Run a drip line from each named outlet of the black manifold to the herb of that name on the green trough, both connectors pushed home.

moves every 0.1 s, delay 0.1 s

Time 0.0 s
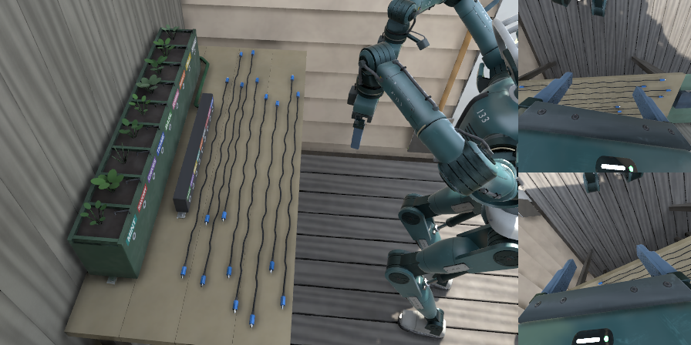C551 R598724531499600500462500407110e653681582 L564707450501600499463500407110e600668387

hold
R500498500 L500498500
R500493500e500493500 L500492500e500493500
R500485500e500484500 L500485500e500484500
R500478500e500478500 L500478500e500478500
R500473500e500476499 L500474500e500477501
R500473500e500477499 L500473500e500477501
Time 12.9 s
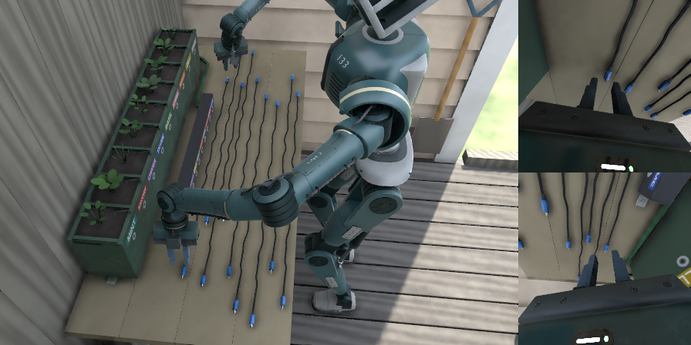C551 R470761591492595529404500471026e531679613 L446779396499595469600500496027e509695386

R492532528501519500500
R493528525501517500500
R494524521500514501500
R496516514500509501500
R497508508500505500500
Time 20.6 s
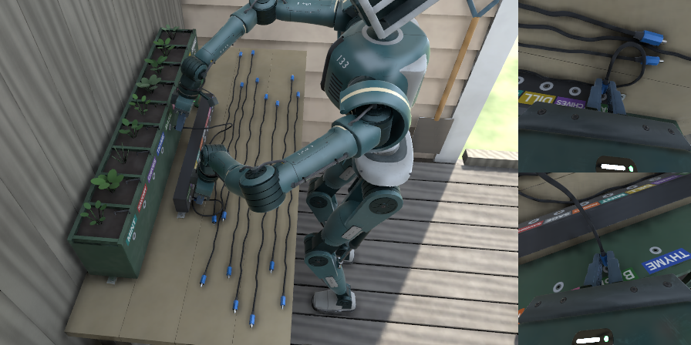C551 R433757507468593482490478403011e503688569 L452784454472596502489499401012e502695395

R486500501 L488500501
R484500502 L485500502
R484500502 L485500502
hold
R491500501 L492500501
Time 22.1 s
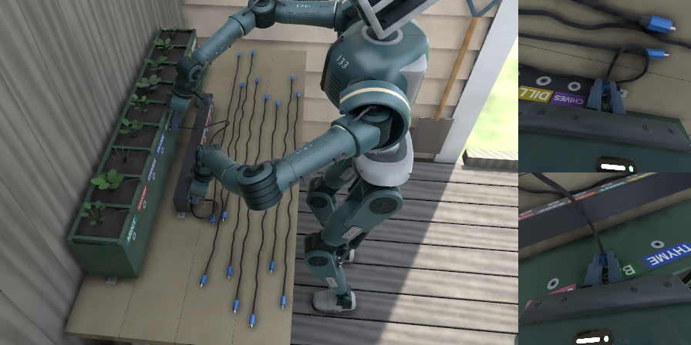C551 R430757507468593482490478403011e502689567 L450784454471596502489499401012e501695397

hold
hold
hold
R500499500 L500499500
R501497501 L501497500
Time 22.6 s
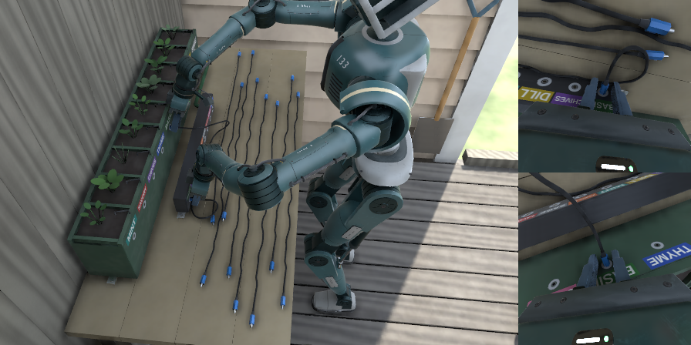C551 R430757507469593482490478403026e502689566 L450784454471596502489499401026e501695397

R503493502500500501500 L503493499
R509488505500502501500 L507487498500498501500
R516484510501505501500 L510482495501495502500
R525483516502509500500 L514480491501490502500
R531485523502512500500 L517482487500486501500
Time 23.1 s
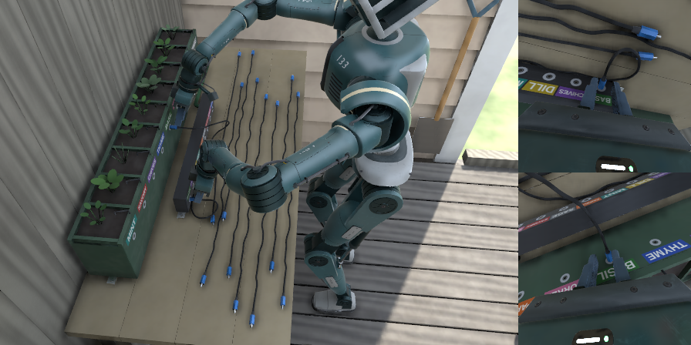C551 R435752510467593484486478403026e503685571 L453778453470595501494500400026e503693394

R533490531502516500500 L517484484500483500500
R532496538502518499500e515480530 L516488481500482500500
R528502543503519498500 L512492477500481500500
R524505546503519498500 L508496474500481500500e510495489
R522507549503520498500 L503499472500480500500
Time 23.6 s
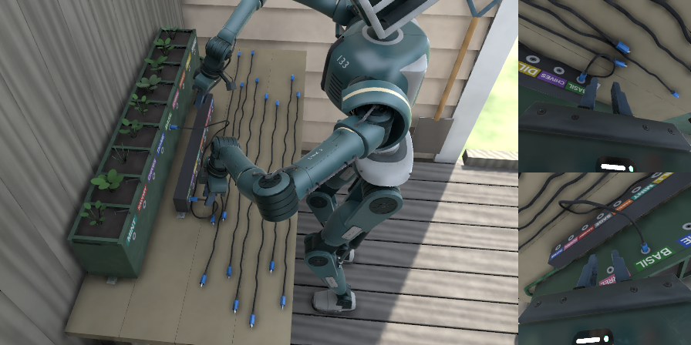C551 R451749528465594498458483411026e510675587 L461772443470595492525500403026e509690386

R522507550503520498500 L500501470500480500500
R522507550502519498500 L499503470500480499500
R521507550502519498500 L499503469500481499500
R521508550502520497500 L499503469500481500500
R521507549503519497500 L498502469500481500500
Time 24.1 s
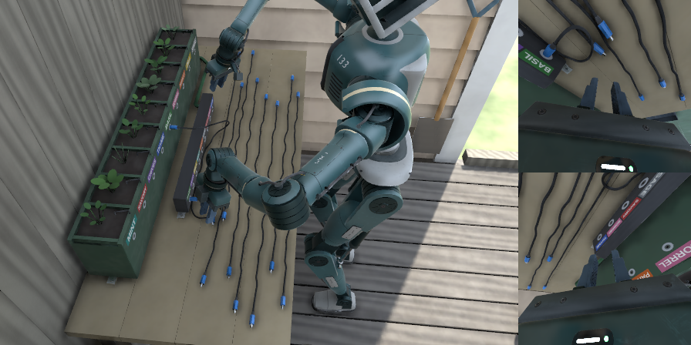C551 R462752554470594514429487431026e520674602 L461772427475595482557500418026e514690381

R522507548503519497500e522501522 L498503470500481500500
R522508548502519497500e522501520 L499503470500480500500
R521510545501519497500e521503518 L500503470500480500500
R519514543502519497500e518509516 L499502470500481500500
R517521537502519497500e515517514 L499503471500481500500
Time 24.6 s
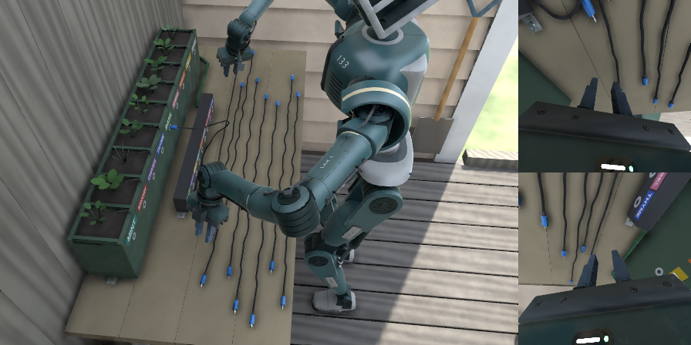C551 R472757579481595525409493458026e531675613 L461774412483595475582500443026e519691377

R514527532501519497500e507520508 L499504472500481500500
R512532528501519497500e504519505 L499506473500480500500
R510532524501518498500e498515500 L498507475500480500500
R509531519501516498500e497515499 L499508476500481500500
R506523515500513498500e496510498 L498506478500482501500
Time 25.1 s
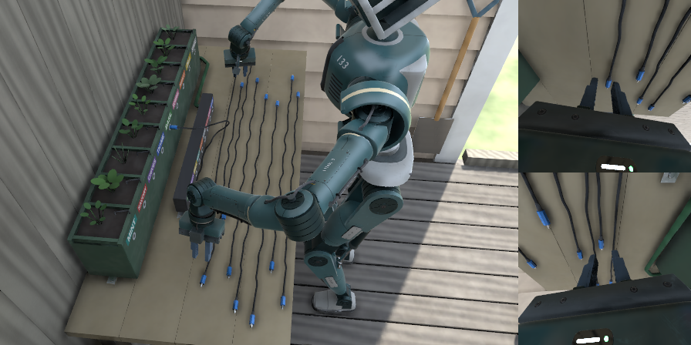C551 R479772594495595531400498490026e535684617 L460777398493595470597500475026e521692376

R504515510500508499500e498507499 L499507480500484500500
R502508505500504500500 L499506484500487500500
L500504490500492500500
L500501495500496500500
R500499500500500500500 L500500498
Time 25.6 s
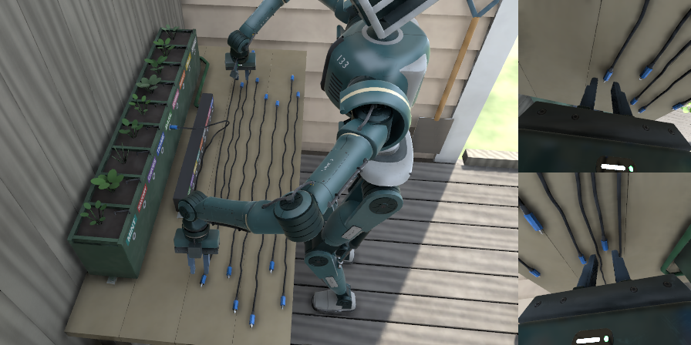C551 R480778598500595531400500501026e534687617 L460779390499595470600500497026e520693376

hold
R500500500
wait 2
R499502500500501500495 L501503500500502500500
R498506499500503500500 L502506499500505500500
R497511498500505500500 L503511499500510500500
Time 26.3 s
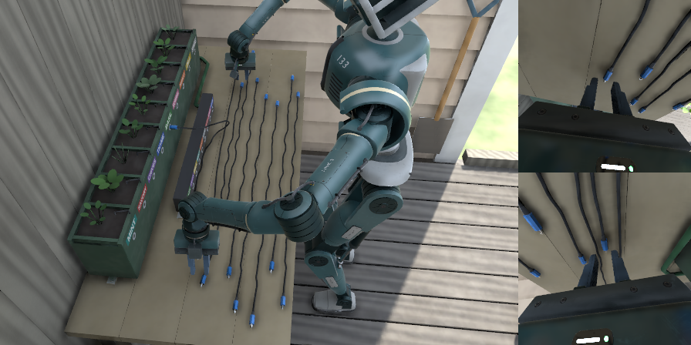C551 R480778598500595531400500502021e534687616 L460780389499595469600500496026e520693376

R497515498500506500500 L504515499500513500500
R497517499500505500500 L503518499499510500500
R499517499500503500500 L501517500500506500500
R499512499 L500512500
R500507500 L500507500
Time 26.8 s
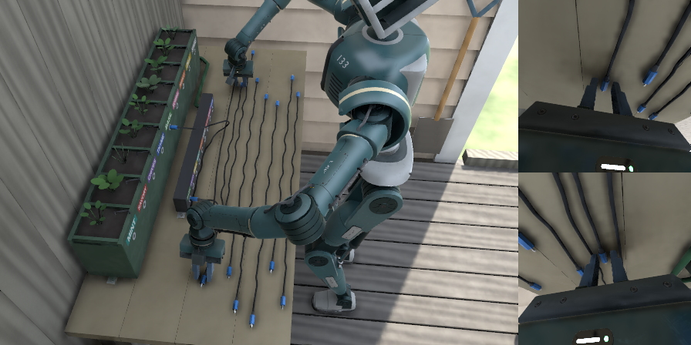C551 R479786597503595530401500510021e530691614 L461788389494595470598500480026e521695376

R500503500 L500504500
hold
R501502500500500500479 L500501500500500500474
hold
L499501500500500501500
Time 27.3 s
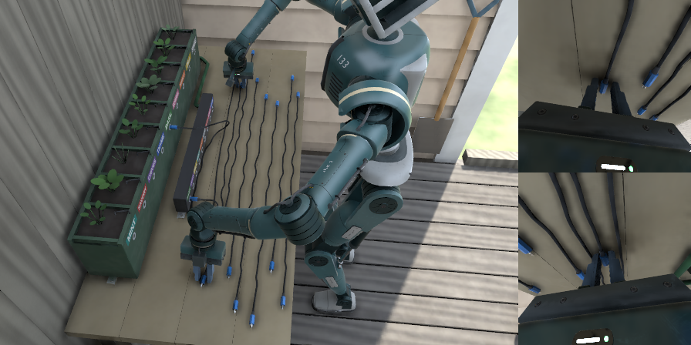C551 R479787597503595530401500510012e530692613 L462789389495595470598499480019e521696376

hold
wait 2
R499498500 L499499500
R499495500500498499500 L499496501500501500500
R500489498500495500500 L499488504500503500500
R500484496500491500500 L499480508500506501500
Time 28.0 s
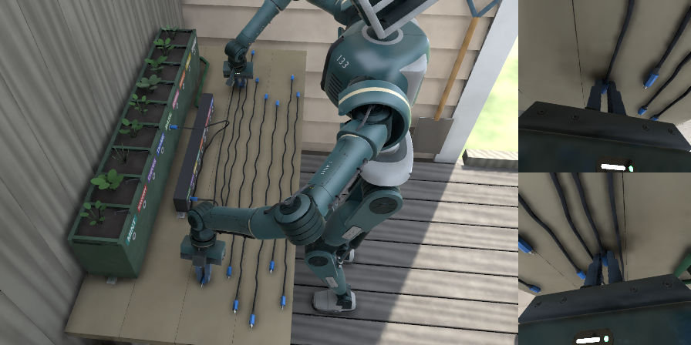C551 R479786597503595531400500509011e530692613 L461788389494595470598500480012e521696376

R500483492500487500500 L498473516500510501500
R500485488500484500500 L495469524500513501500e501486498
R500487485500482500500 L494468532500516501500
R500489483500481499500 L494469536501518501500
R500491482500480499500 L494469538501520501500
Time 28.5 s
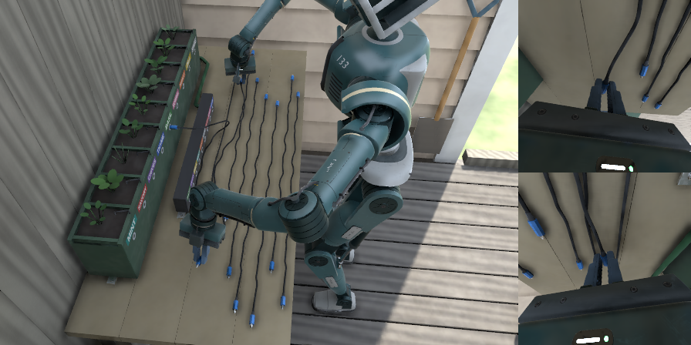C551 R479778592495595531401500486011e532687615 L460775399486595472592502462012e522691375

R499492481500480500500e502501502 L494470539501520501500
R499493482499480500500 L493474541501519501500
R500495482499481500500 L493480542501519501500
R500498481500480500500 L492486544501519501500
R500499480500480500500 L491490546501520501500
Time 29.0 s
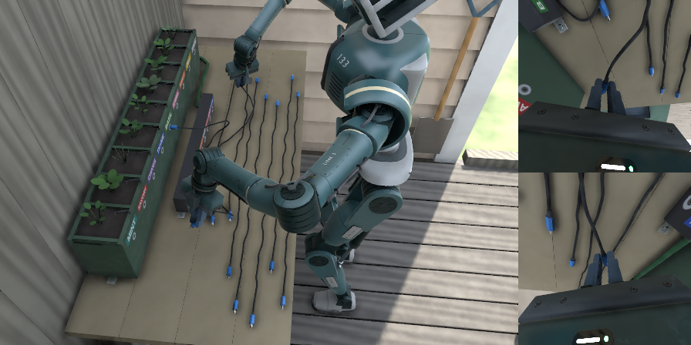C551 R479774583485595527412500452011e533687616 L456761419476595480574504432012e518686378

R499500480500480500500 L491493548501520501500
R499500480500480500500 L491495548501519501500
R500500480500480500500 L491495548501519500500
R500500480499481500500 L492495548501519500500
R500500480499481500500 L492494548502519501500e481495525
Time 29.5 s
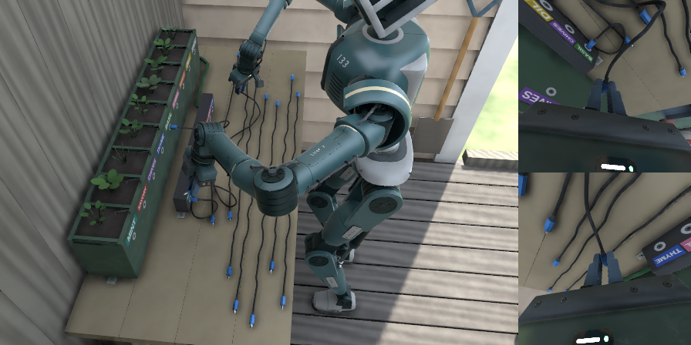C551 R479774572476595521435501424011e531686614 L452757444470595491546506411012e508685388

R499500480500480500500e494497495 L492495548502519501500e481496527
R498501480500480500500 L491496548502519500500
R496503479500480500500 L490499547502519500500
R492511479500481499500 L488504543501518501500
R485515479500482500500 L486507539501517501500
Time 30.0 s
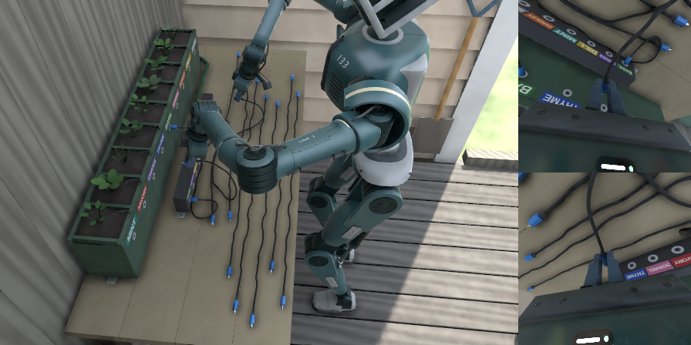C551 R478775562471595511466501406011e528686612 L447755468469595504513509401012e498685401

R481516483500485500500 L485509530501514500500
R480514488500488500500 L484509521501510500500
R483509494499493500500 L486506512501506500500
R487504499 L488503505
R492501501500499500500 L493501501
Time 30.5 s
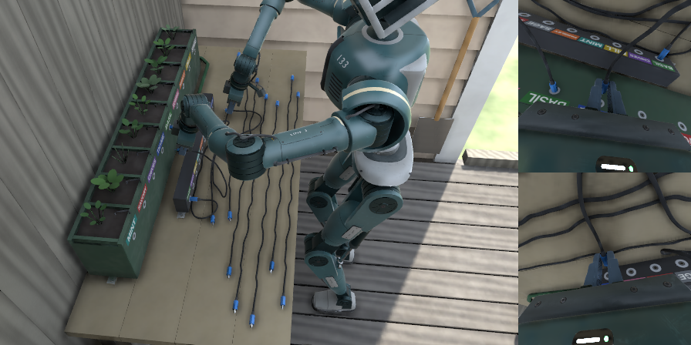C551 R469782554470595504490501401011e521689605 L439759482470595512491510401012e493688413

R495500501 L496500500
hold
R500500501
hold
hold
hold
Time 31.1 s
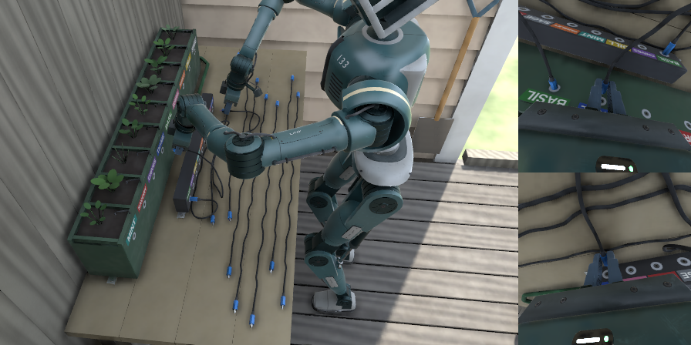C551 R467782555470595504490501400011e521689604 L437759483470595513491511401012e492689414

R496500502 L496500499
R492500503 L492500499500501499500
R487500505 L488501499500501498500
R485500505499501499500 L485501498500501498500
R485500505 L485500499
R486500503500500500500 L486500501
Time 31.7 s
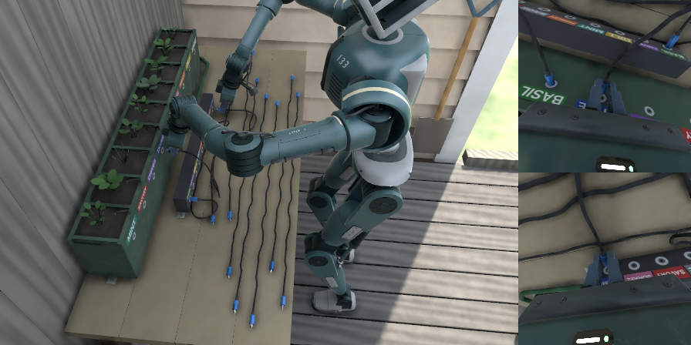C551 R463782556470595503490500401011e520690604 L433759482472595513490511401012e492690416

R486500502 L487500501
R485500502 L486500501
R483500503 L485500502
R484500503 L486500502
R489501503 L491500501
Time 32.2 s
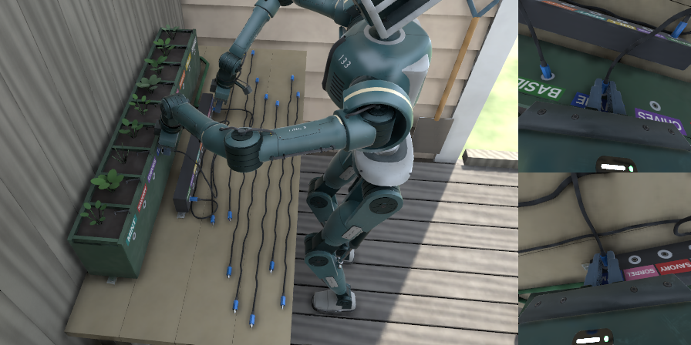C551 R458782557472596503490500400011e518690601 L428759482474596513490510401012e491691421

R494500502 L495500500
R498500501 L498500500
R501500501 L502500500
R502500501
hold
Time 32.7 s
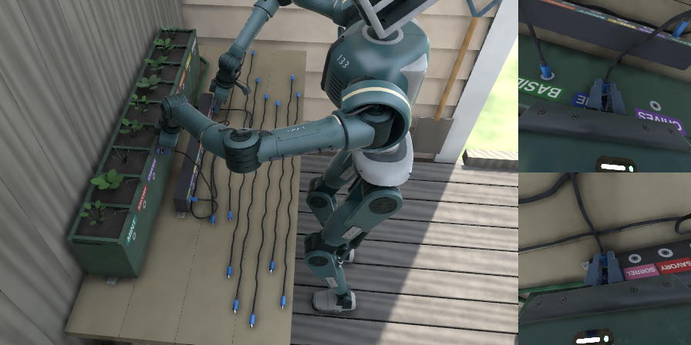C551 R458782557471596503490500400011e518690602 L428759482473595513490511401012e491691419

hold
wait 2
R502500501500500500515 L502500500500500500514
hold
hold
R500500500
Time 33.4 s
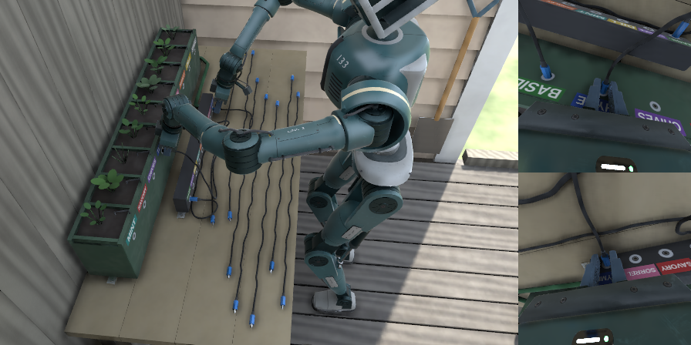C551 R458782557470595503490500400024e519690602 L429759482472595513490511401021e491691419

hold
hold
R501499500 L501498500
R502497500 L501496499
R505491501500501500500e501492503 L504491498500499501500
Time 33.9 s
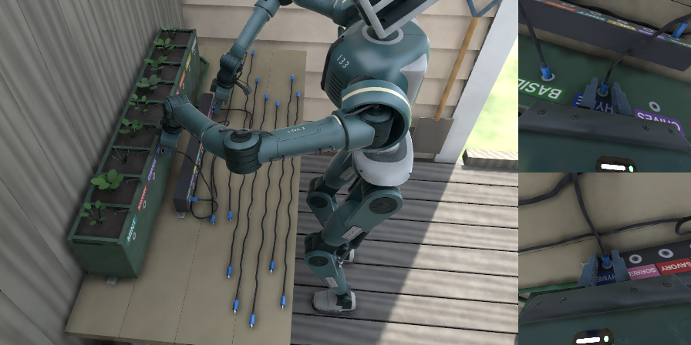C551 R459782557470595503490500400026e519690602 L429759482472595513490511401026e491690419

R509485503500503501500 L508485496500497501500
R515480508501507501500 L514482494499493501500
R522479513500511500500 L519484492499488501500
R526481520500514500500 L523487490499484501500
R526485527500517500500 L523492487499482500500e505488488
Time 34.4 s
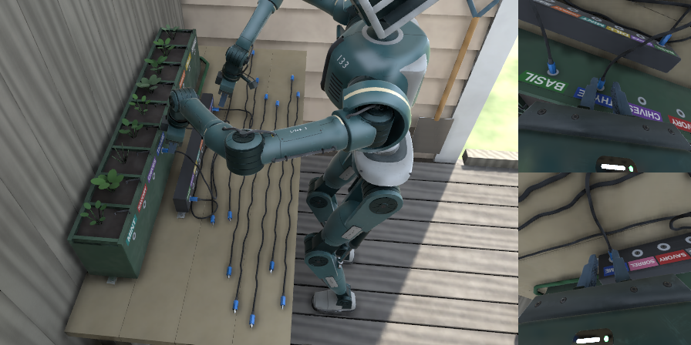C551 R465774560470595506481500402026e523685607 L434752480470595510499510400026e493686414

R522490533500519500500 L522496484499480500500e505489489
R515495539500520500500 L520501482499480500500
R509499543501519500500e524506517 L517506479499480499500
R504502545501519500500e524509516 L514508477499480499500
R503503546500519499500e521507513 L513509476499480499500
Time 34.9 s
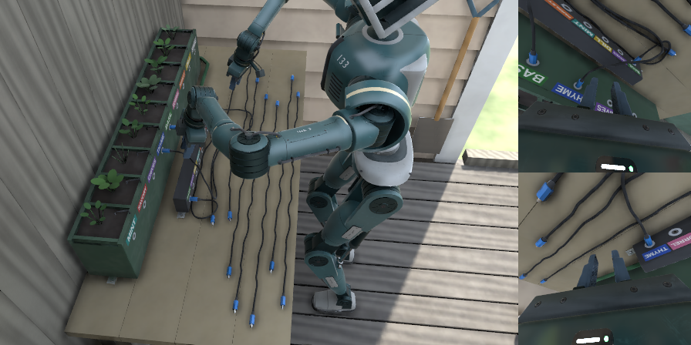C551 R474770578473595515451500413026e536684618 L445751472468595497533508406026e495682407

R502502547500520500500e518503510 L513510475499480499500
R503502547500520500500 L514510475499479499500
R503503546500520500500 L514511476499480499500
R503502546501519500500 L513510477499480499500
R503503546501519500500 L513512478499480499500
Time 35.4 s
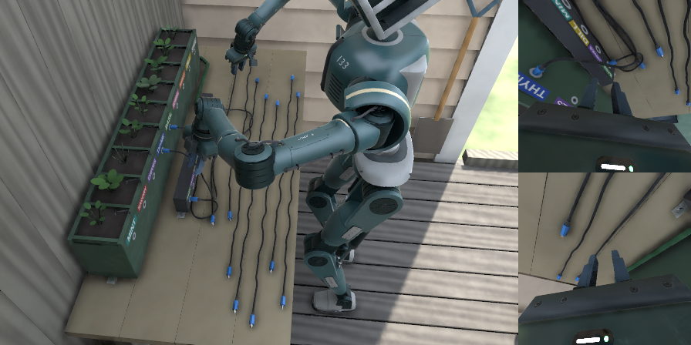C551 R475771602480595523423500436026e546686623 L452756459472595485564506424026e498684402

R503503546500519500500 L511514480499480499500
R502502546500519500500 L509516484499480498500
R503503545501519500500 L507519486499480498500
R503504543501519500500e498500499 L506520488499480499500
R503506542501519500500 L506520487500480499500
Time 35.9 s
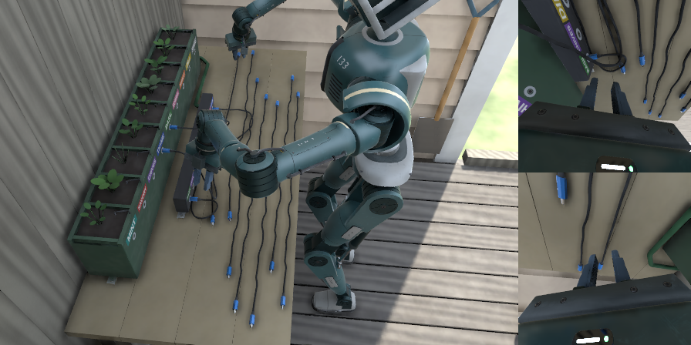C551 R477772626489595529406500465026e549688625 L458763449482595475587503451026e499688399

R501508539500519500500 L507519487500480499500
R502510535500518500500 L507520487500480499500
R501508529500515500500 L506520488500480499500
R501506521501511500500 L506519490500482499500
R501504513501507500500 L505516491500484499500
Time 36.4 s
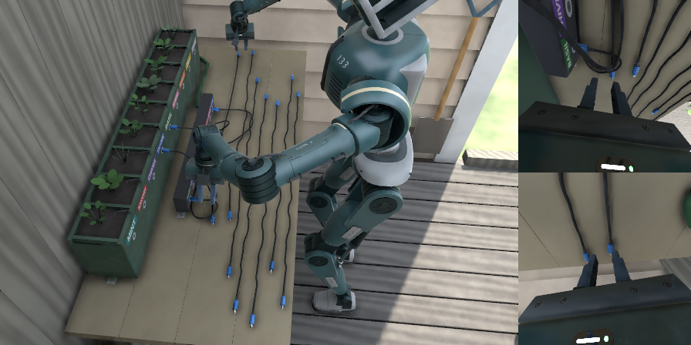C551 R478776645499595530400500497026e545690623 L461774443494595470599501486026e499693399

R500502506 L504512493500488499500
R500501502500501501500 L502507495500492499500
L501503498
L501501500500499500500
hold
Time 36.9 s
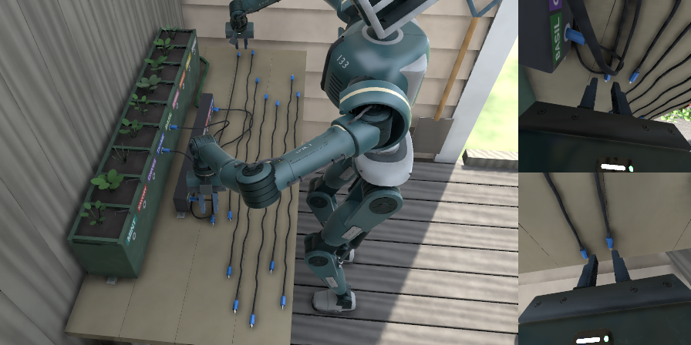C551 R478778649501595531400500504026e544692622 L463779439502595469600500505026e500696399

L500500500
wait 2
R497502499500501500500 L501503496500499500500
R495506498500502500500 L502507493500498500500
R492512496500503500500 L503513488500497500500
R490516496500504500500 L504517487500497500500
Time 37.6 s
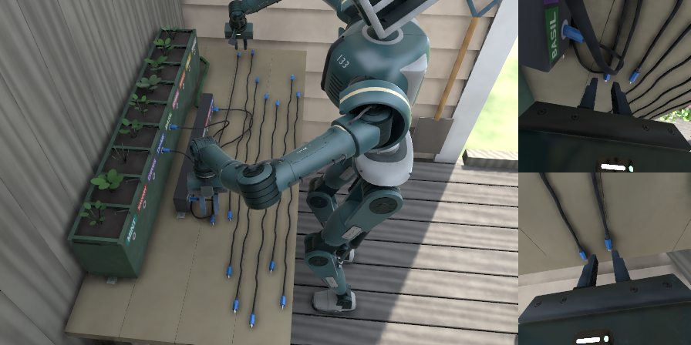C551 R477779648501595531400500505026e543692622 L463781438502595469600500506026e500697398

R492517498 L503518491
R496515499 L501516497
R500511500 L500511501
R500506500500500500474 L500506504e497500505
R500502500 L499502508
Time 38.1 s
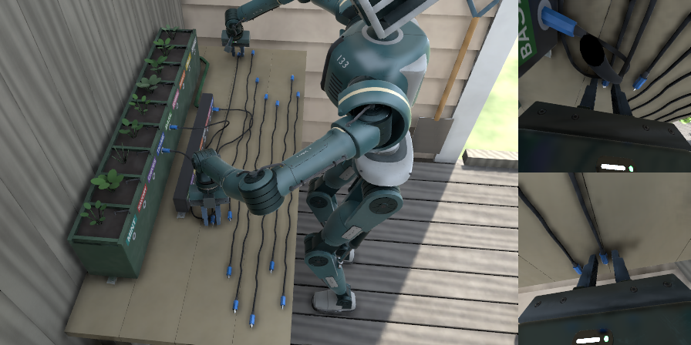C551 R474786647503595531400500509026e537697618 L464788435503595469600500509026e501701398

L499501512
R500501500 L499501511
L499501509
L500501506501500500474
L500501505
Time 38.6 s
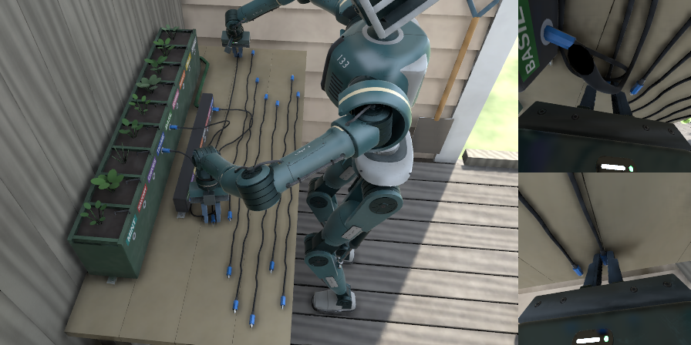C551 R474787647502595531400500509011e537697618 L464789438503595469600500509026e500700401

hold
hold
hold
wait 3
R500498500 L500498500
R500495500500499500500 L501495499
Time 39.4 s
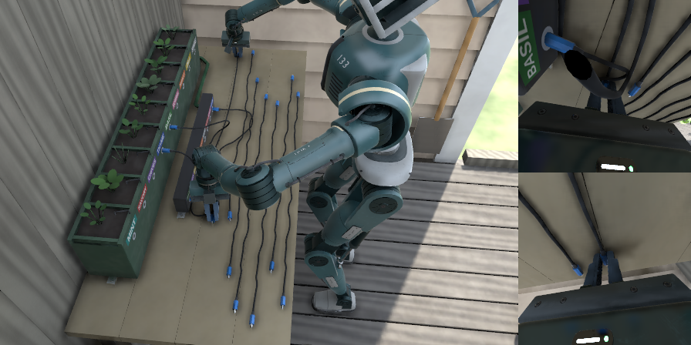C551 R474787647502595531400500509011e537697618 L464789439503595469600500509012e499701401

R499487496500497500500 L504489499500501501500
R498479492500494500500 L507484500500504501500
R496472483500489500500 L510481502500509501500
R494469475500485499500 L513483504500513501500
R493468469500482499500 L515485507499516502500
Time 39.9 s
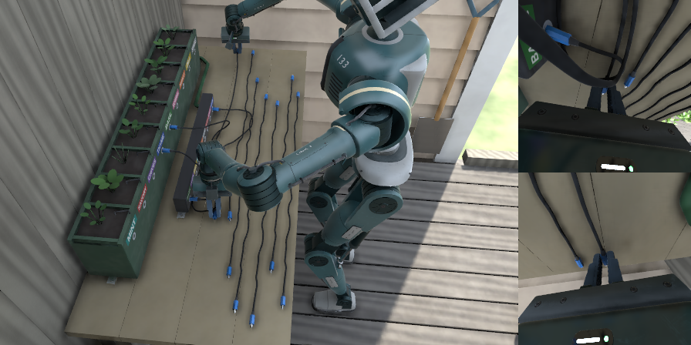C551 R473779644500595531400500500011e541692620 L467783439500595469600501503012e501697397

R492468466499481500500e509482505 L516488509500518502500e502495497
R491469464499480500500 L515488511500520502500e503491494
R491470464500480500500 L515489512501520502500
R491474462500480500500 L514491514501520502500
R491479460499480499500 L512493516501519502500
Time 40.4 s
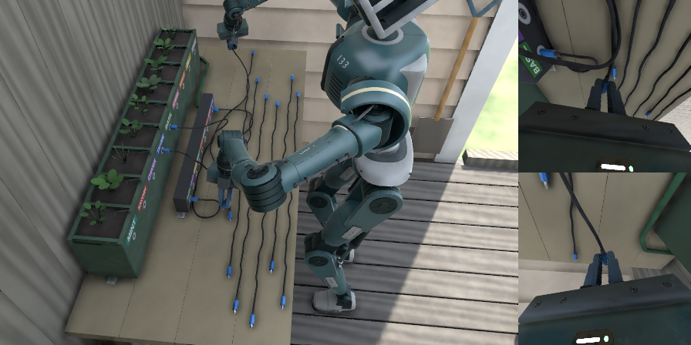C551 R469762626489595530406500466011e545684623 L475776444486595472595505470012e503693394

R489486457499480499500 L508495519501520502500
R488491455500480500500 L506497523501520502500
R488495454500480500500 L504499525501520502500
R488496453500479500500 L504500526502520502500
R489497454499480500500e484494490 L503500526502520502500
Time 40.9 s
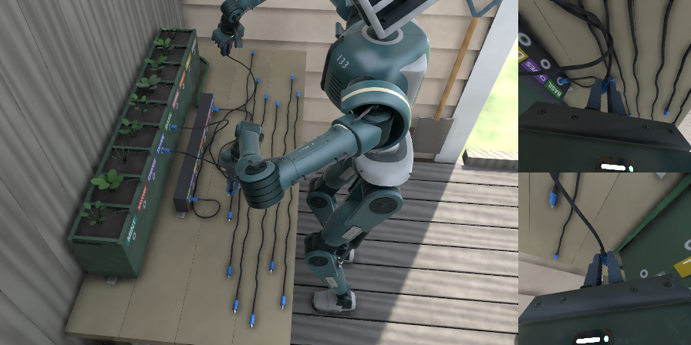C551 R464755604480595524424501435011e541681620 L479774454474595481579509439012e501692396

R489497453499480500500 L504500526502520502500
R489496454500480500500 L504500526502520501500
R489497453500480500500 L504500526502520501500
R488498453499480500500 L503500528502520501500e493497513
R487499455499480500500 L501500531502520501500
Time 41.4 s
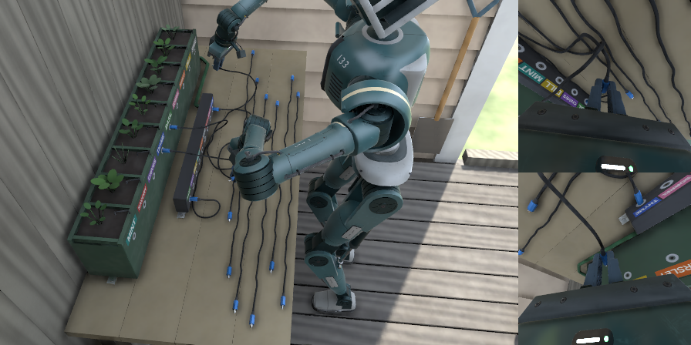C551 R459753580473595516453501412011e532679614 L481774468467594495552514415012e498692401

R484503459500481500500 L496501537503520501500
R480508463500482500500 L491503542503520501500
R477509471500485500500 L486505547503519501500
R478509480500488500500 L483508549502519500500
R482506491500493501500 L481512544502518500500
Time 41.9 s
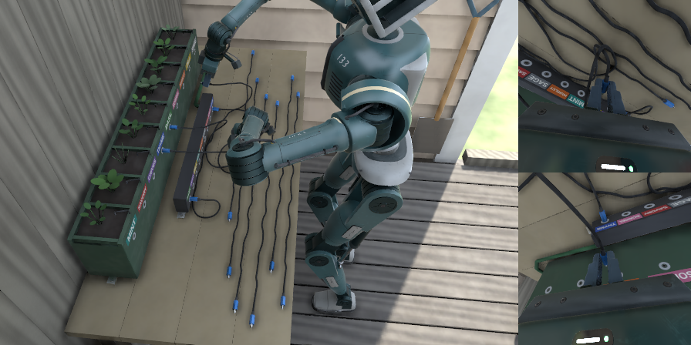C551 R450755559470595506484501401011e520681604 L478775488466593511519518403012e493692413

R486503497 L479516539502517500500
R491500501499499500500 L479518528502513500500
R496500501 L481516519502510500500
R499501501500500500500 L484511509
R500500500 L487505503501502501500
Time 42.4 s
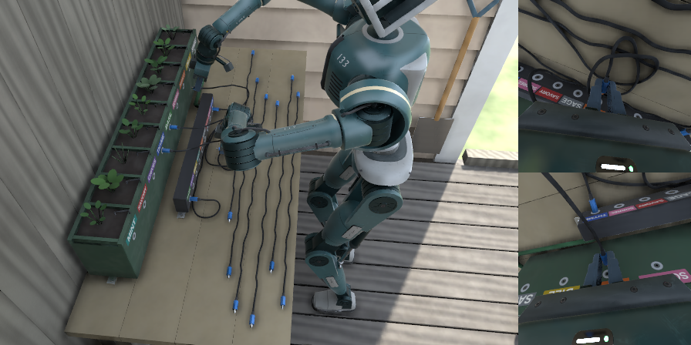C551 R444757557470595503490500400011e517683600 L467783505471593522493521403012e490697426

R500500500 L491502500
L495501500
L498500500
hold
hold
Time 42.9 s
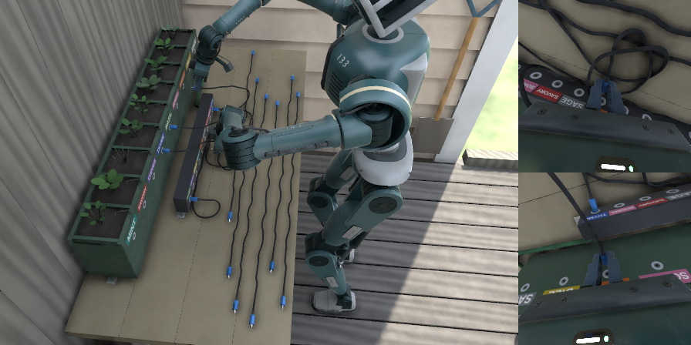C551 R443757557469595504490501400011e517683600 L463784506471593524491522403012e490698427

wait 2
R496500502 L496500499499501498500
R492500503 L492500499499502496500
R487500504 L488500499499503493500
R484500505 L485500499499503492500
R484500504 L485500500500502494500
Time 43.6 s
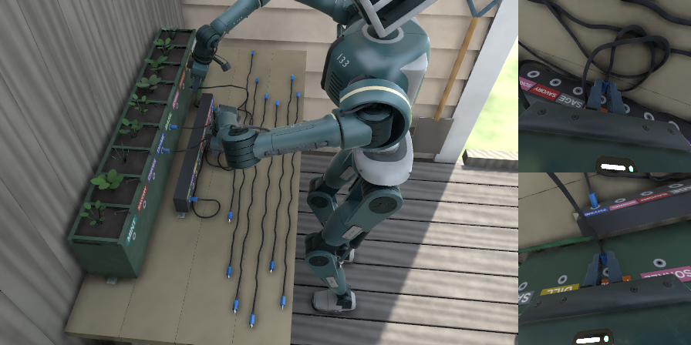C551 R441757558469595504490501400011e516683598 L460784506477594523490521403012e490698428

R486500503 L486500501
R486500502 L486500501
R483499503 L485500502
R481500503 L483500502
R484501503500500502500 L483499502
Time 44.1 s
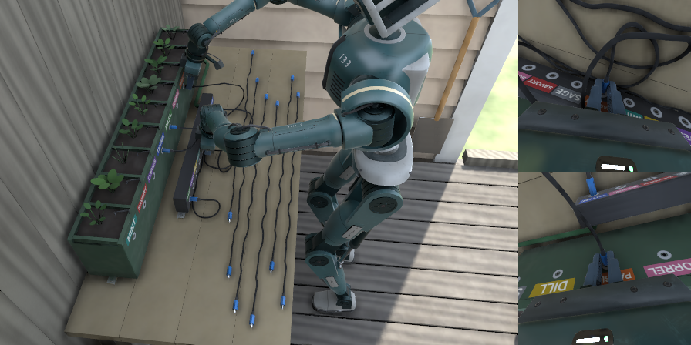C551 R435757559471596503491501400011e513685594 L455784506484596523489521403012e490699431

R490501502 L488499501
R493501502 L492499501
R497501501 L497499500
R500501501 L501499500e499495497
R501501501e502496503 L501499500e499494498
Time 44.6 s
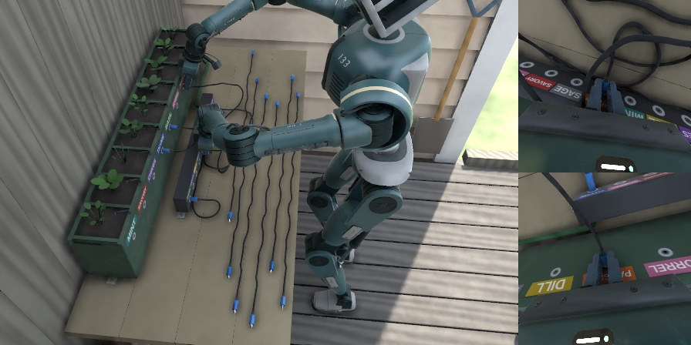C551 R434757559471596503490501400011e513685594 L454784506483596523489522403012e490699431

hold
hold
hold
hold
L498499500
L495499501
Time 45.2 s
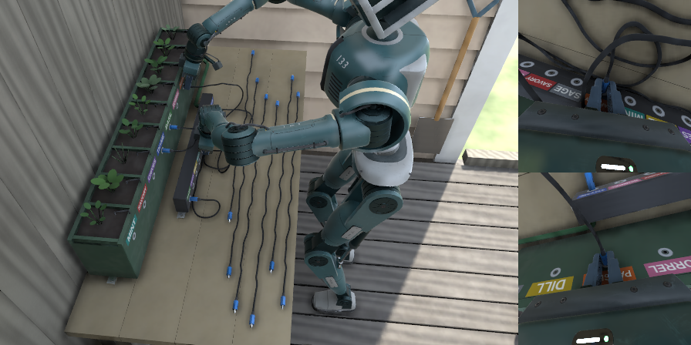C551 R434757559470595503491500400011e513684595 L454784506482596523489522403012e489698431

L490500501
L485500501500499501500
L483500501
L484500501501499503500
L488500501
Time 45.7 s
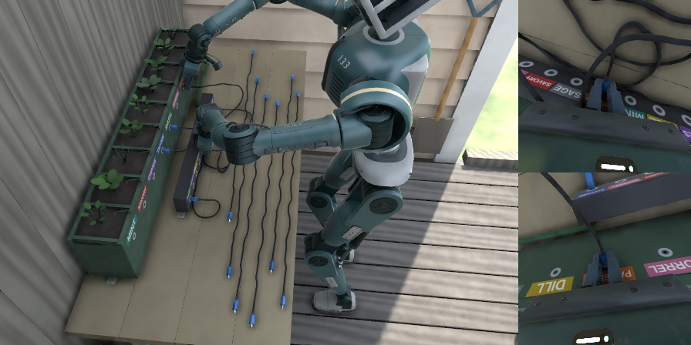C551 R434757559469595503491500400011e513684595 L454784506485596522490521403012e489699432

L494500501
L498500500
L501500500
L502500500
hold
